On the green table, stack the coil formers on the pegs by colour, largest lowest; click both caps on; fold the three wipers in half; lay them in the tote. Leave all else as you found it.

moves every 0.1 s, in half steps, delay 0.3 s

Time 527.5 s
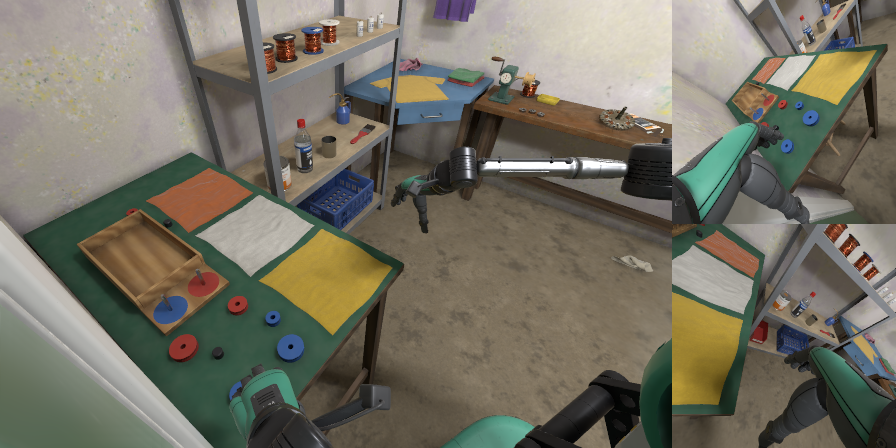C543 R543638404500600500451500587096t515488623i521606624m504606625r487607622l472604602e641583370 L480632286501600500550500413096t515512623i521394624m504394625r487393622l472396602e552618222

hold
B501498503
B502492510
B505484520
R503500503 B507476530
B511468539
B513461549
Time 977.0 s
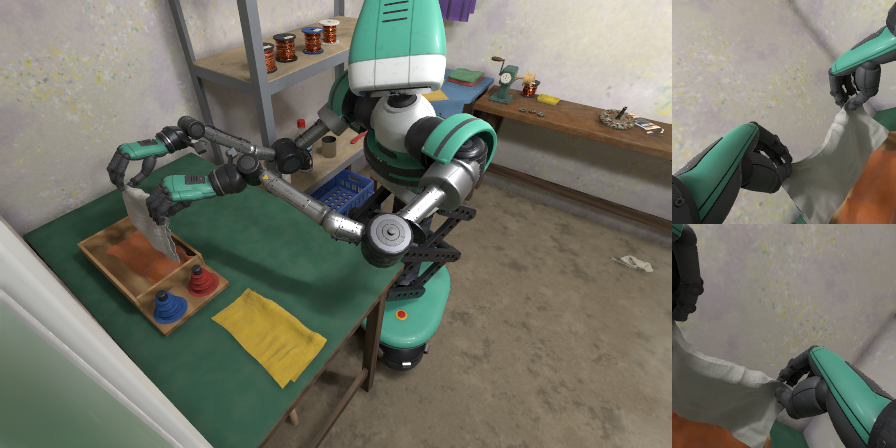C543 R368621413453574452448433447000t517544622i522558625m504556624r488552622l472555610e455650493 L401621387438574476570567526000t516455622i521443625m504445624r487448622l472446609e524623367

R500500500
R500504500
hold
hold
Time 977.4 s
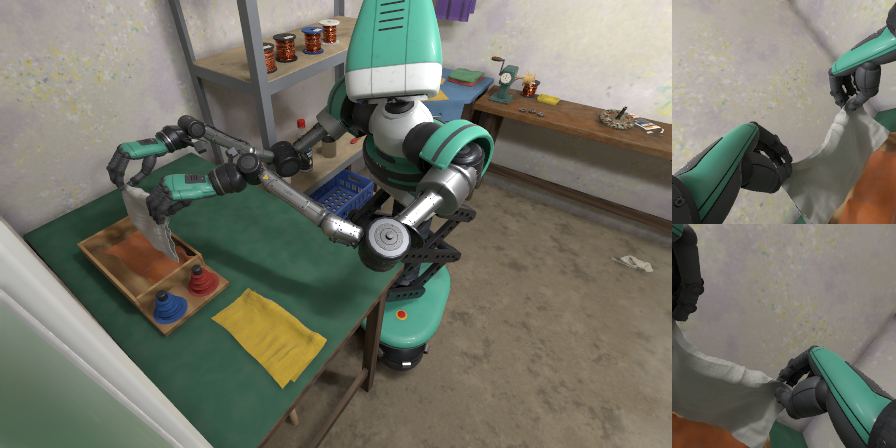C543 R368620413453574452448433447000t517544622i522558625m504556624r488552622l472555610e453652492 L402621387437574476570567526000t516455622i521443625m504445624r487448622l472446609e522625366

hold
hold
hold
hold
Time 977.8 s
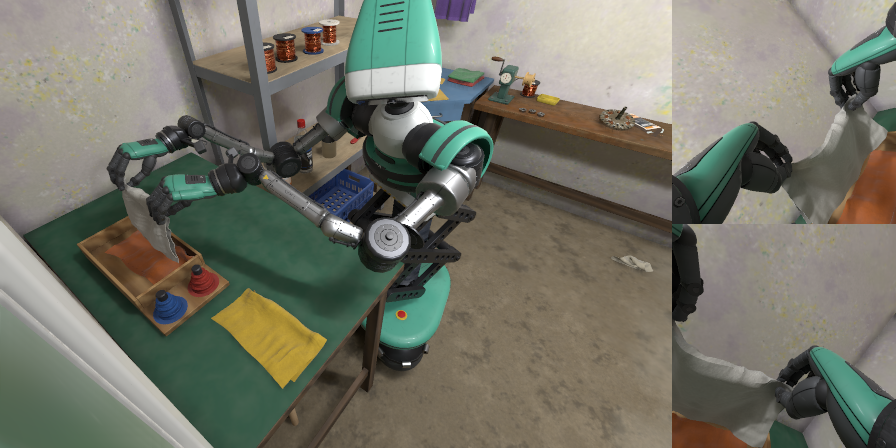C543 R368621413453574452448433447000t517544622i522558625m504556624r488552622l472555610e453653492 L402621387437574476570567526000t516455622i521443625m504445624r487448622l472446609e522625366

hold
hold
hold
R498500499 L498500499
R491502498 L493502496
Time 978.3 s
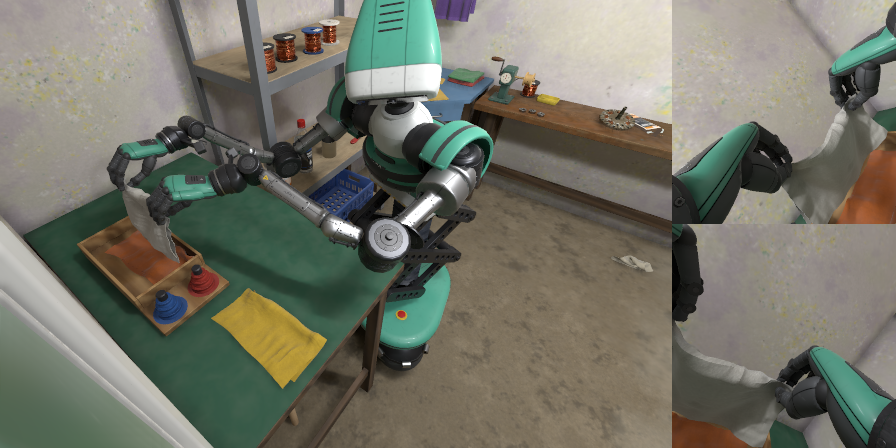C543 R368621413453574452448433447000t517544622i522558625m504556624r488552622l472555610e453653492 L402621387438574476570567526000t516455622i521443625m504445624r487448622l472446609e522626366

R483506496 L485504496
R471512491 L475506495
R462514489 L465508495
R458514488498502499500 L461510494502500501500
R458514488 L461510491
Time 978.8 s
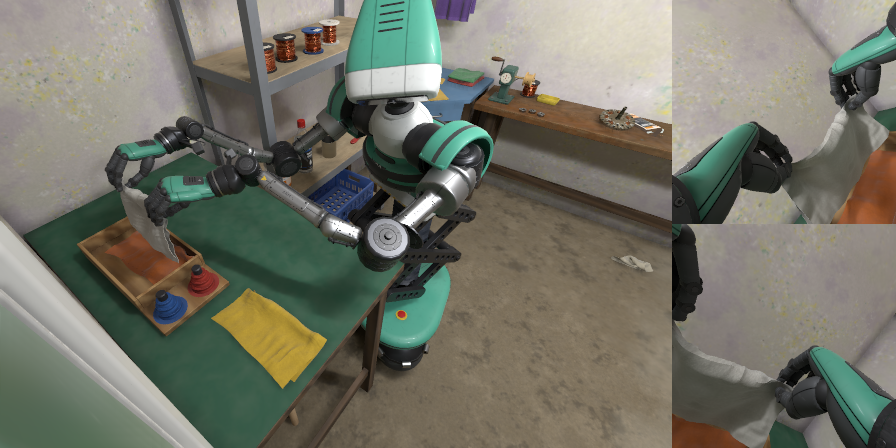C543 R366621412453574452448433447000t517544622i522558625m504556624r488552622l472555610e453652492 L400621386438574476570567526000t516455622i521443625m504445624r487448622l472446609e522625366

R459514487 L461508491
R456514487 L462508492
R455514489 L461510494
R458516488 L462510492
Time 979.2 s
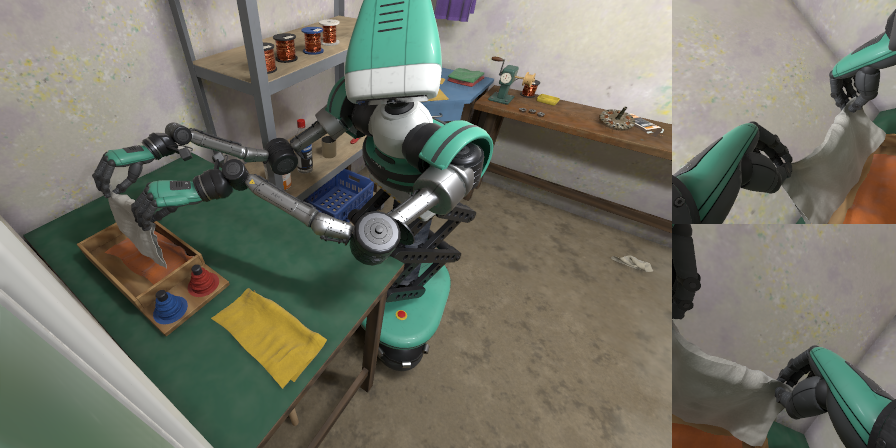C543 R358624410453575452447433447000t517544622i522558625m504556624r488552622l472555610e450647490 L392623385438575477570567526000t516455622i521443625m504445624r487448622l472446609e517625371

R462518489 L465512492
R468522489 L472518493
R479532491 L482528493
R489542491 L491536492499500502500e498510506
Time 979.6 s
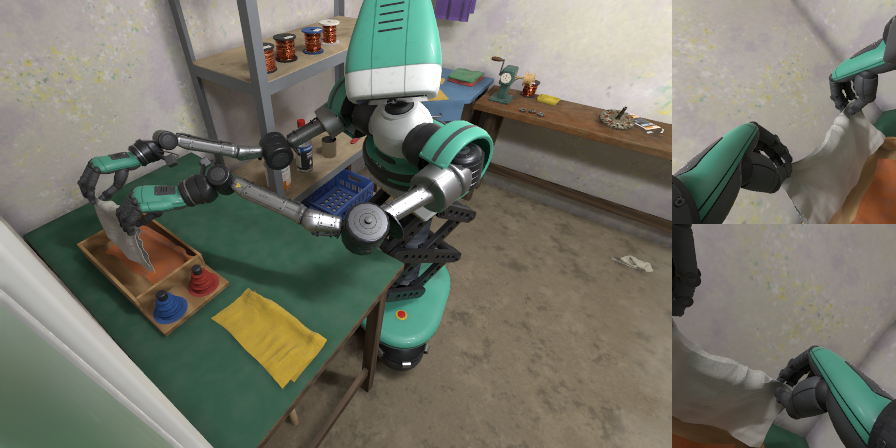C543 R348627407453574452448433447000t517544622i522558625m504556624r488552622l472555610e448640486 L384625383437575477570567526000t516455622i521443625m504445624r487448622l472446609e512623377

R493546489499500502500 L496540492e502514501
R493544489 L495538493500500503500e503516503
R495536493499502502500 L497532495500500503500
R497526497 L498524496
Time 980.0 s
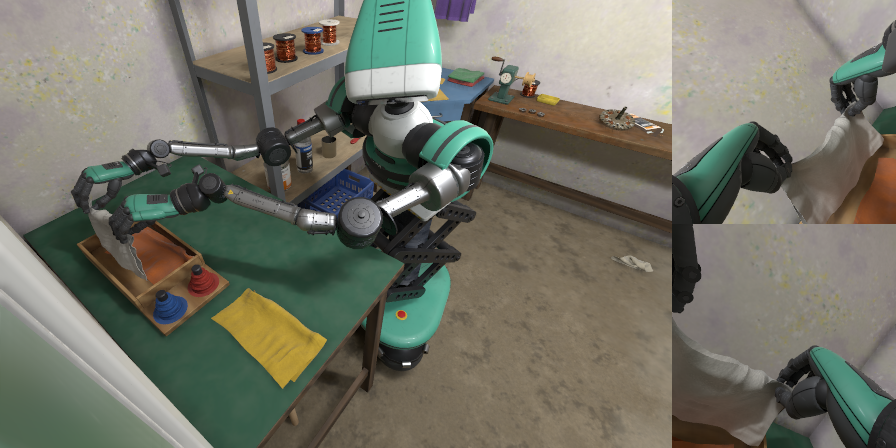C543 R343634405453574452448433447000t517544622i522558625m504556624r488552622l472555610e447636484 L380631382437574477570567526000t516455622i521443625m504445624r487448622l472446609e510624381

R498514499 L500512500
hold
hold
hold
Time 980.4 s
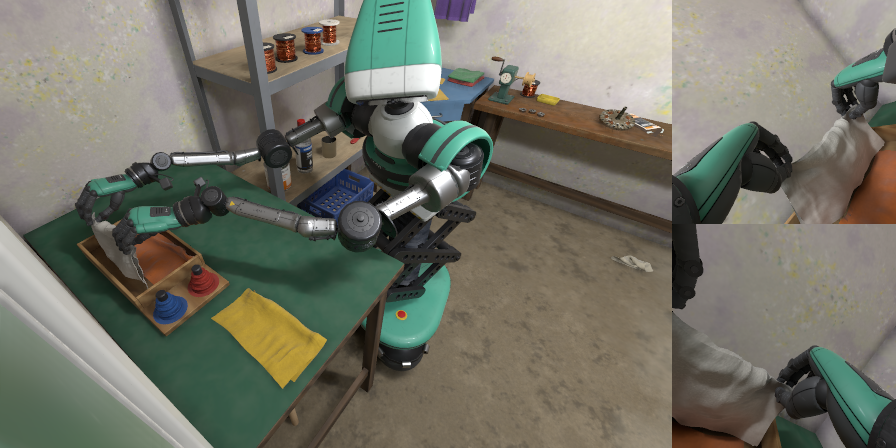C543 R342642403452574452448432448000t517544622i522558625m504556624r488552622l472555610e448637483 L379637381436573477569568526000t516455622i521443625m504445624r487448622l472446609e510627381

hold
hold
hold
hold
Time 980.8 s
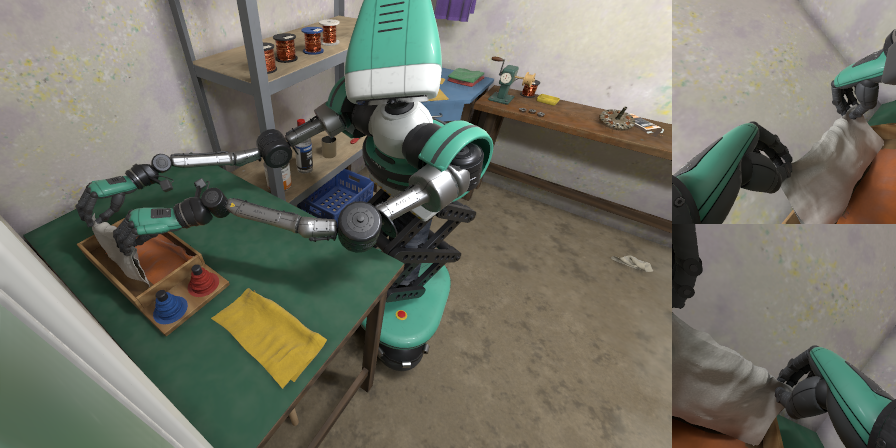C543 R342642403452574452448432448000t517544622i522558625m504556624r488552622l472555610e448637483 L379638381436573477568568526000t516455622i521443625m504445624r487448622l472446609e510627381

hold
hold
hold
R501496498 L500498500
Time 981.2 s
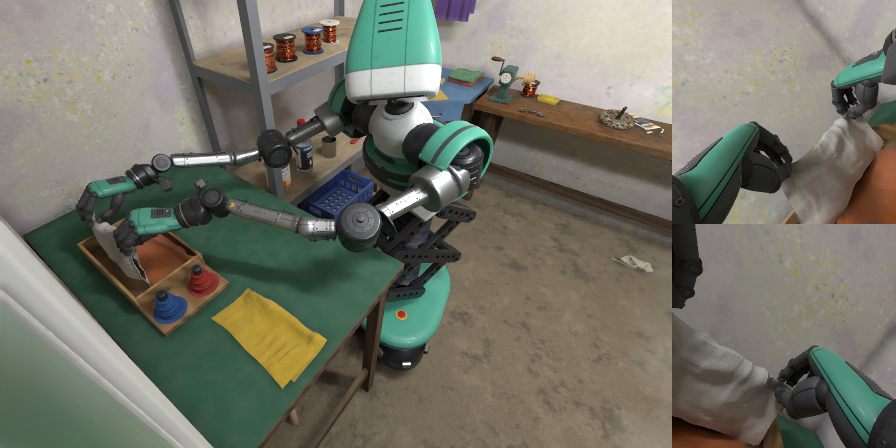C543 R342642403452574452448432448000t517544622i522558625m504556624r488552622l472555610e448637483 L379638381436573477568568526000t516455622i521443625m504445624r487448622l472446609e510627381

R501494498e497508500 L500494500
Re494522501 Le498510490
Re492538501 Le496522483
R499500502e489544501 L500500500e495526481
R499500502e489540501 L501500498e494524482
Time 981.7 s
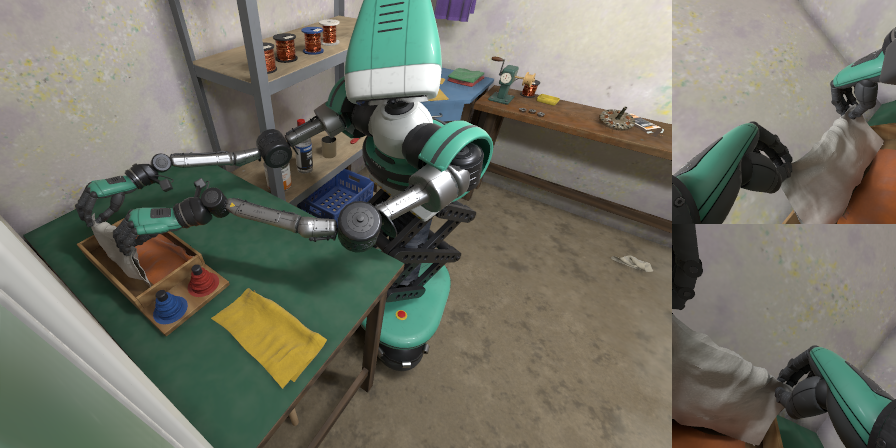C543 R342641403452574452448432448000t517544622i522558625m504556624r488552622l472555610e447637483 L379638381436573477568568526000t516455622i521443625m504445624r487448622l472446609e510627381

R500498500e493526499 L500500500e496516489
R502494501499498502500 L502494501
hold
hold
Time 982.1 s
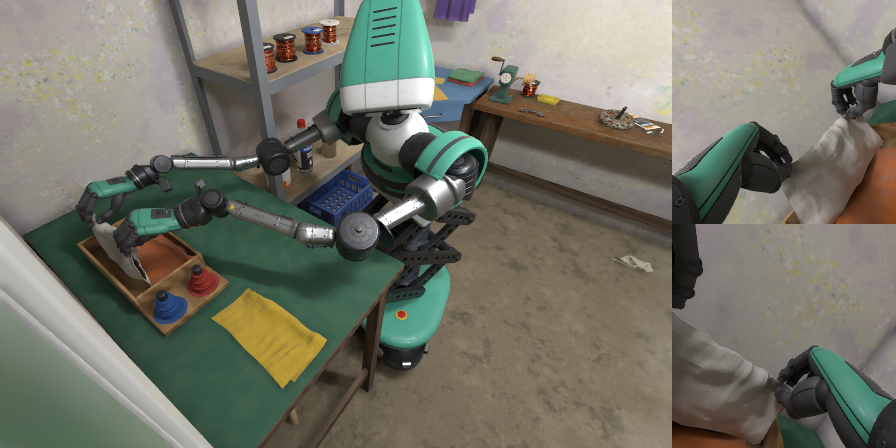C543 R342643403453574452448433448000t517544622i522558625m504556624r488552622l472555610e446645483 L379639380436573477569568526000t516455622i521443625m504445624r487448622l472446609e509632378

hold
hold
hold
hold
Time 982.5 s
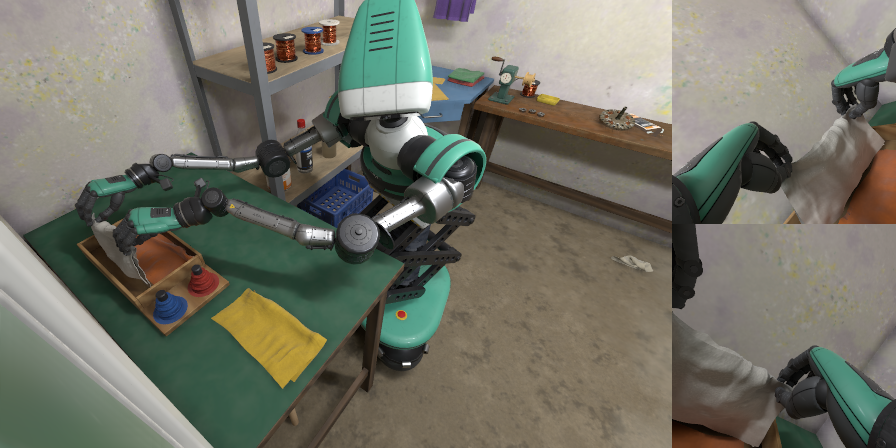C543 R342641403452573451449432448000t517544622i522558625m504556624r488552622l472555610e445646483 L379638381436573477568568526000t516455622i521443625m504445624r487448622l472446609e509633377

hold
hold
hold
hold
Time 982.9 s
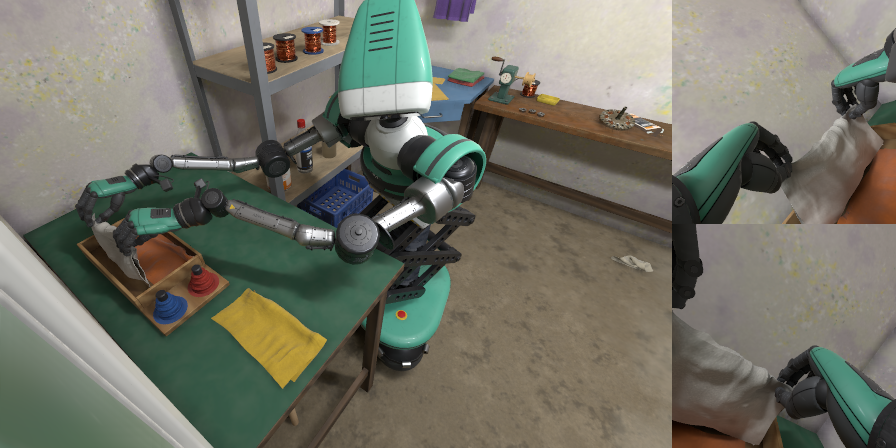C543 R342642403452573451448432448000t517544622i522558625m504556624r488552622l472555610e445646483 L379638380436573477568568526000t516455622i521443625m504445624r487448622l472446609e509633377

R498496496 L498496496499500502500
R495492491 L494494492
R491490485499500502500 L487492484499500502500
R488490483497500503500 L484494482499500502500
R487502484 L485502480
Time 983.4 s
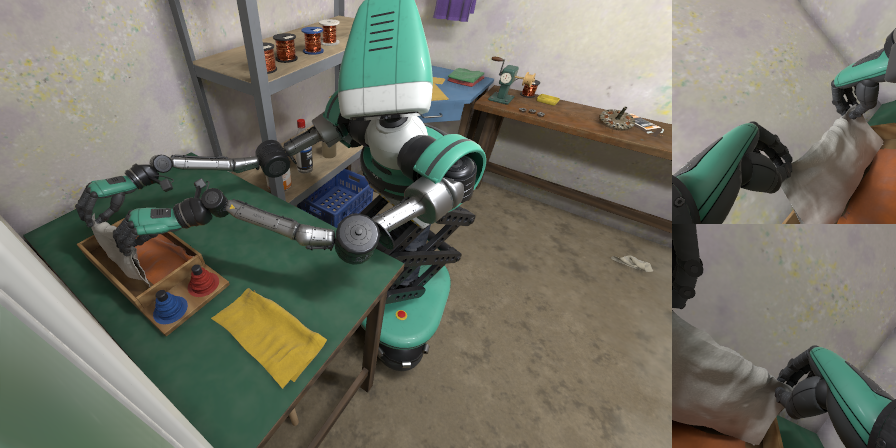C543 R342642403453573451448432448000t517544622i522558625m504556624r488552622l472555610e445646483 L379638380436573476568568526000t516455622i521443625m504445624r487448622l472446609e509633377

R490514487 L488514483
R495524491 L492524488
R497524495 L497528495
R499524502501502498500 L502530501500500497500
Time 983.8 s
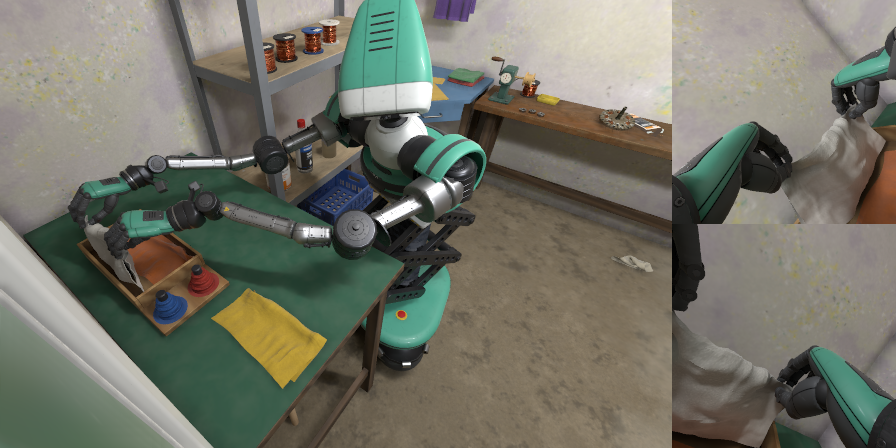C543 R340641400452572450449431449000t517544622i522558625m504556624r488552622l472555610e444640480 L376637377435572476568569525000t516455622i521443625m504445624r487448622l472446609e507631379

R503524505 L505528507
R508526509504500498500 L510526513504500493500
R508524512507500495500 L513520519505500488500
R511518515509500492500 L515516520504500485500
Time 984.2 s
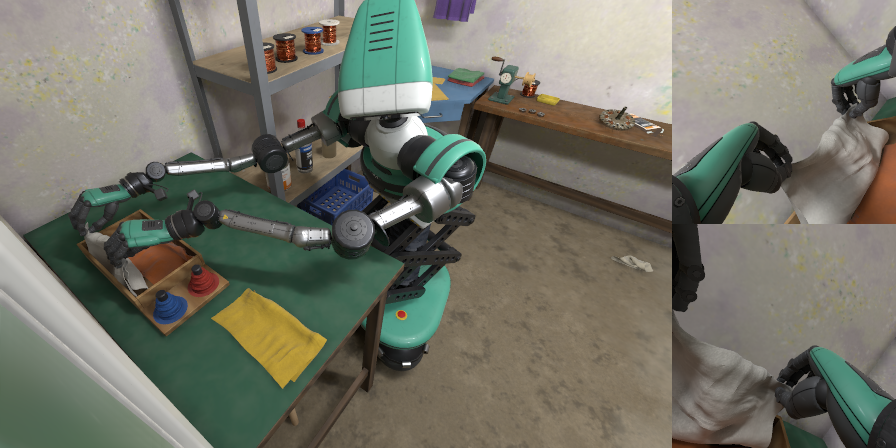C543 R339646398452573451449431449000t517544622i522558625m504556624r488552622l472555610e444639479 L375643375436573476568569525000t516455622i521443625m504445624r487448622l472446609e507633381

R514514517509500489500 L516516521504500485500
R514512517510500488500 L516516521507500485500
R513512519512500489500 L513516521507500485500
R513512519512498489500 L513516521506500484500
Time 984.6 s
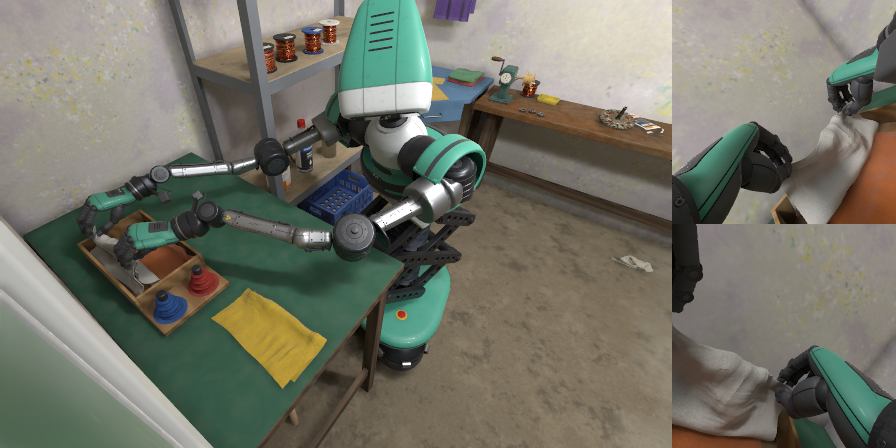C543 R340651401454576454446435446000t517544622i522558625m504556624r488552622l472555610e445643480 L377648379441578478573563527000t516455622i521443625m504445624r487448622l472446609e507634380

R515514520513500487500 L515514523506500484500e497492500
R515512520513500487500 L515512523506500484500e497490500
R515512520514500486500 L516514521506500484500e497492503
R515510520516500484500 L516514524507500482500
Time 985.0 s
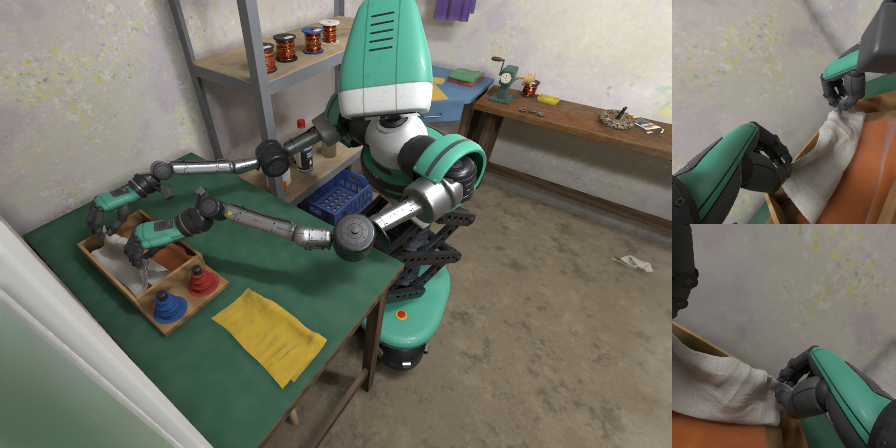C543 R343654405461583460442444441000t516543622i522558625m504556624r488552622l472555610e445646483 L380652383450584481579554529000t516455622i521443625m504445624r487448622l472446609e507634380

R513508519514500486500 L516512521507500485500
R513508516512500489500 L513510519506500487500
R510504510509500492500 L510508513503500490500
R506502505 L505502507502500494500
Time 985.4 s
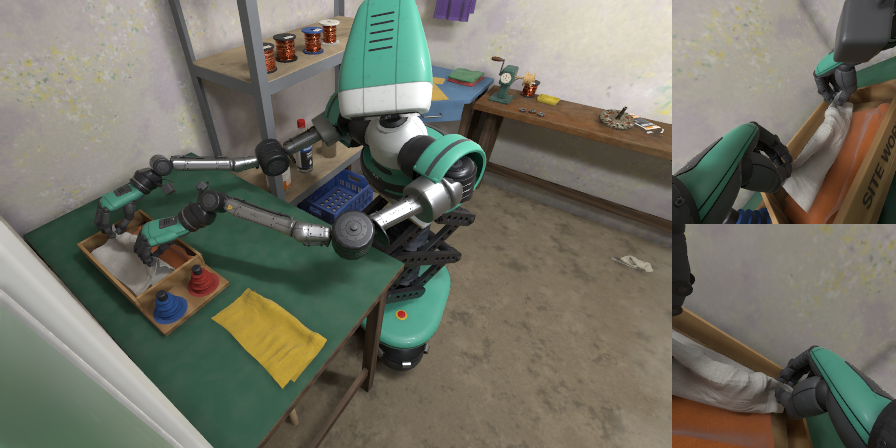C543 R346657409469590469437456436000t516543622i522558625m504556624r488552622l472555610e444645484 L384655388460590484585543531000t516455622i521443625m504445624r487448622l472446609e507633381

R502500501503500497500
hold
hold
hold
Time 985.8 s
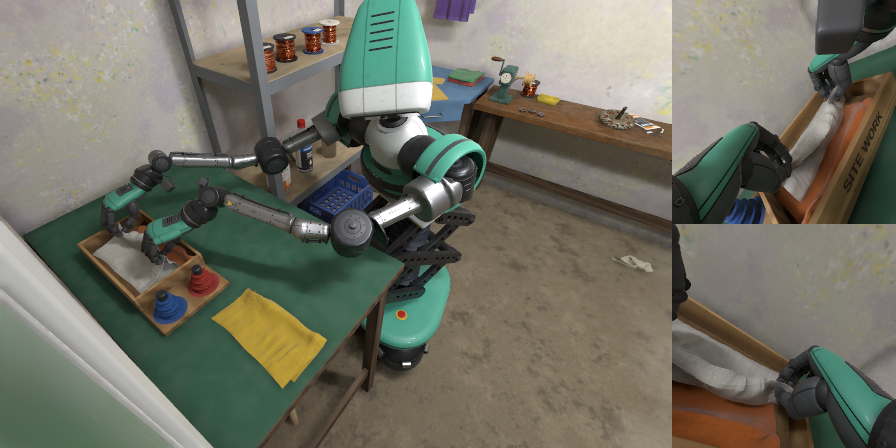C543 R349658412474593475434464434000t516543622i522558625m504556624r488552622l472555610e444645485 L386657390466593487587536532000t516455622i521443625m504445624r487448622l472446609e506632382

hold
R501492498497498503500 L498494499499500502500
R500484497495498506500 L498486496498500506500
R497476497491500508500 L495474493495500512500
R495470493488500511500 L493468489494500513500
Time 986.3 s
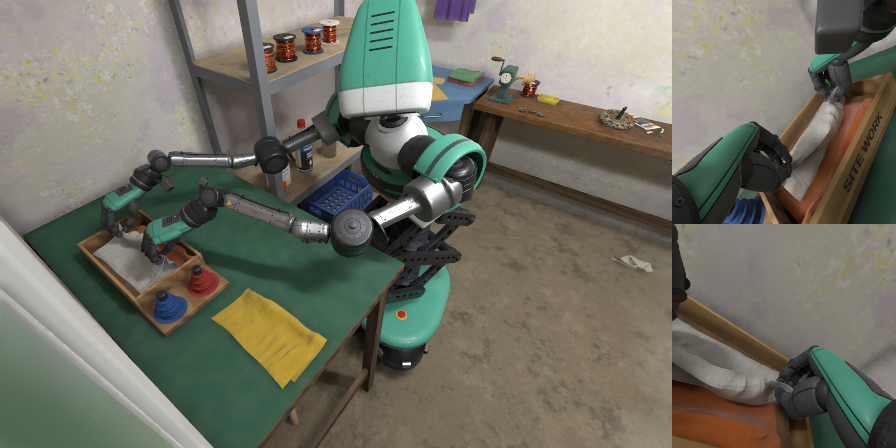C543 R349659412475594475434465434000t516543622i522558625m504556624r488552622l472555610e444644485 L386657390466593487588536532000t516455622i521443625m504445624r487448622l472446609e506632382

R495466493487500513500 L493466489496500515500
R495466493487500513500 L495466488496498515500
R495468493488500511500 L495466488494498516500
R495466491488500511500 L492466488493500515500
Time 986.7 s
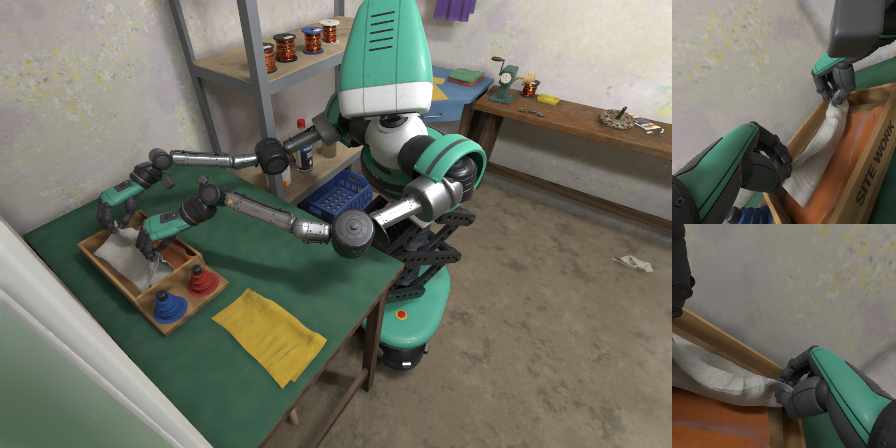C543 R348653410469590469437456436000t516543622i522558625m504556624r488552622l472555610e444645485 L385651389460590484585543531000t516455622i521443625m504445624r487448622l472446609e507632381

R495466491488500511500 L492466488494500513500
R493466489490500510500 L492466488494500513500
R493468489491500511500 L493466486494500513500
R493468489491500511500 L493466486495500512500
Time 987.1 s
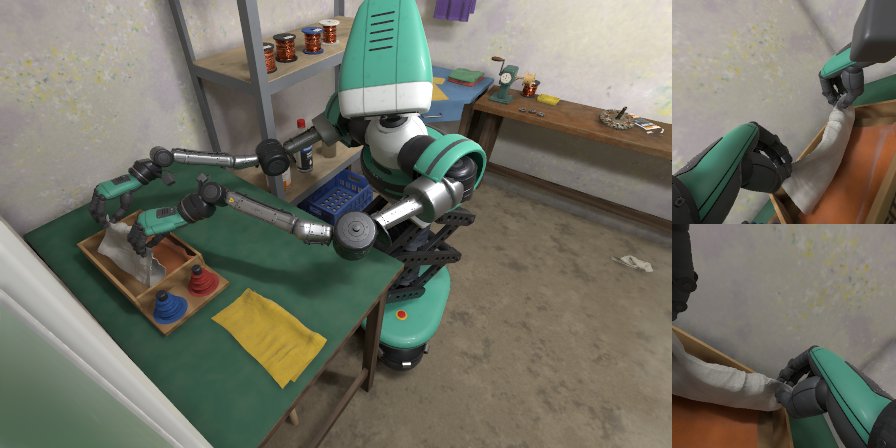C543 R346647408462584461441446440000t516543622i522558625m504556624r488552622l472555610e444646486 L383645386450585481579553530000t516455622i521443625m504445624r487448622l472446609e508632379

R492470491491500508500 L491466485495500512500
R492468491491500508500 L490468487495500512500e501488496
R490474487491500508500 L491472485495500512500
R490480484492500509500 L490476481497500510500
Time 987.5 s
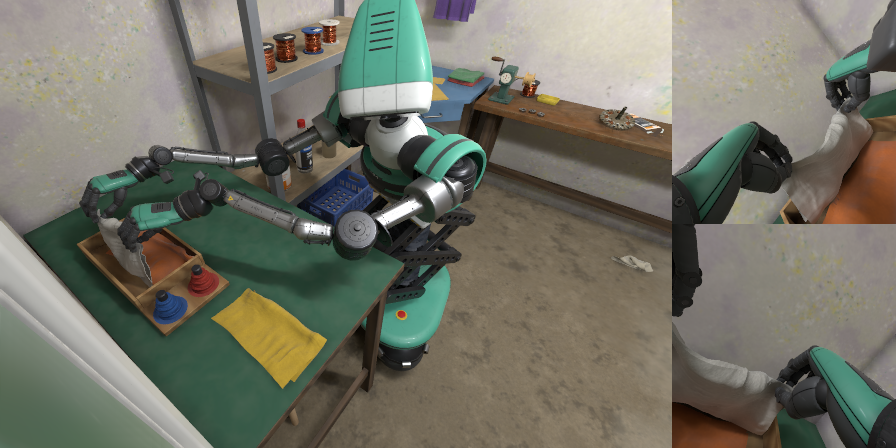C543 R345640406457579456445438444000t516543622i522558625m504556624r488552622l472555610e444646485 L381637383443579478574561528000t516455622i521443625m504445624r487448622l472446609e508631378

R485490480495500506500 L485486477498500509500
R484498476496500505500 L481496476498500506500
R484504479497500503500 L482502478498500506500
R487504484497500503500 L488502483
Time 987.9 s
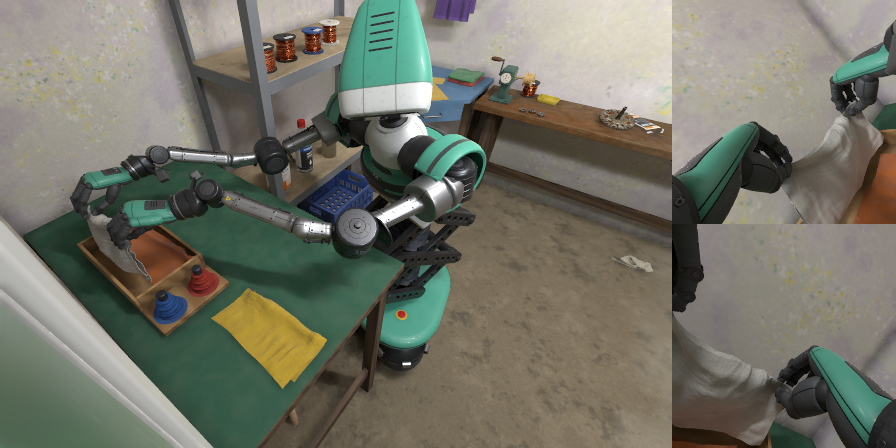C543 R342635403453574452449432447000t517543622i522558625m504556624r488552622l472555610e444643483 L378632380437574476569567526000t516455622i521443625m504445624r487448622l472446609e508629378

L495500491
R500498497
hold
hold
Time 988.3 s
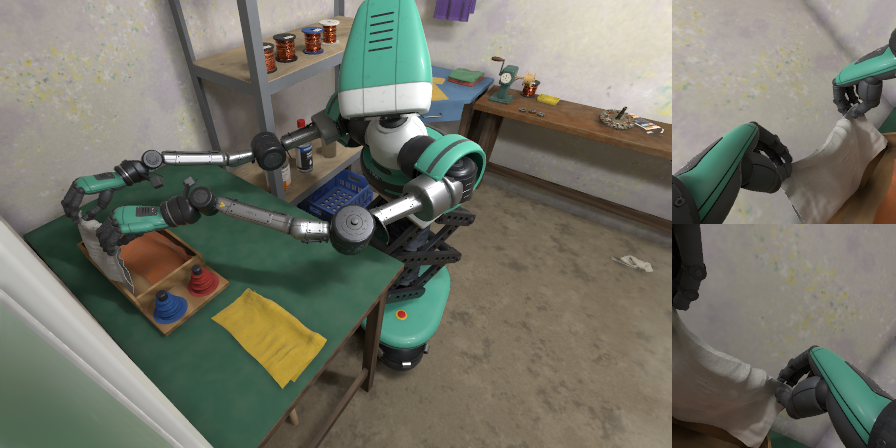C543 R339636399451572450450430448000t517544622i522558625m504556624r488552622l472555610e443637479 L375632375435572476567569526000t516455622i521443625m504445624r487448622l472446609e506628380

L500500500
hold
hold
hold
hold
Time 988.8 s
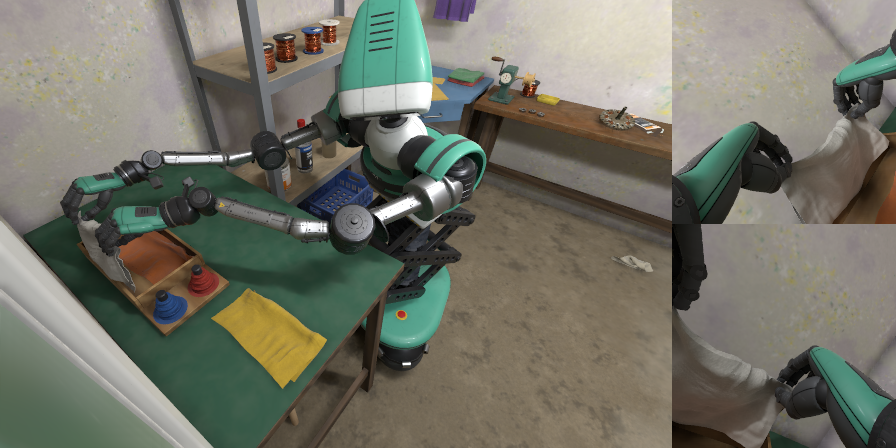C543 R339636399451572450450430449000t517544622i522558625m504556624r488552622l472555610e443636479 L375632375435572475567569526000t516455622i521443625m504445624r487448622l472446609e506628380

R502506501 L503504503
R502512501501500498500 L503512503
R502520504 L505522504500500497500
R503522505501502498500 L505528507
R505528509503502497500 L508528512501502496500
R508526509504500495500 L511524515504502493500
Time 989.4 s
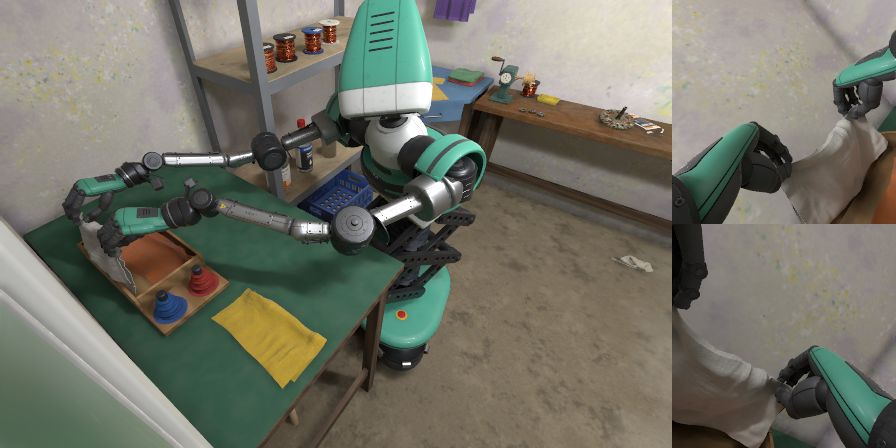C543 R339637399452572450450431448000t517544622i522558625m504556624r488552622l472555610e444637479 L375634375435572475567569526000t516455622i521443625m504445624r487448622l472446609e506629380

R510522513506500492500 L513522516505500491500
R513520516508500491500 L513520519505500488500
R513518516509500492500 L513520519505500488500
R513520516508500494500 L513520519505500488500
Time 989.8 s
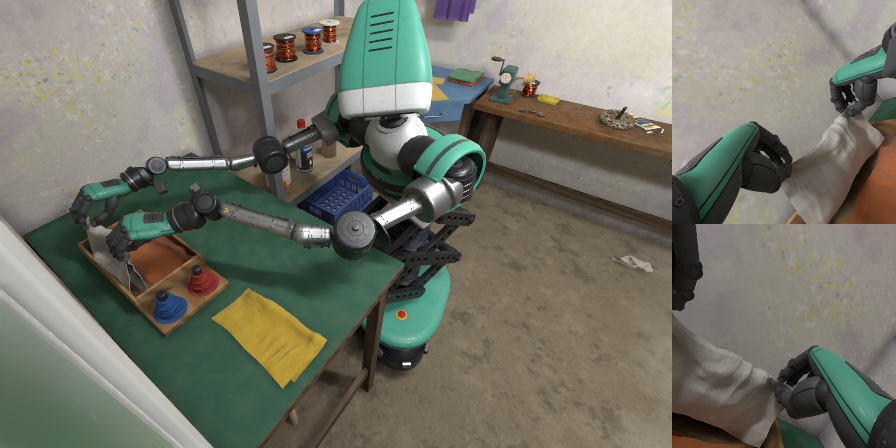C543 R340643401453574452448433447000t517544622i522558625m504556624r488552622l472555610e444641480 L377640378438575477570566526000t516455622i521443625m504445624r487448622l472446609e507632379

R513518516508500491500 L513522519505500488500
R513520519509500489500 L515520520505500488500e503498497
R512516517510500490500 L515520520505500488500
R513518516510500490500 L513518519505500488500
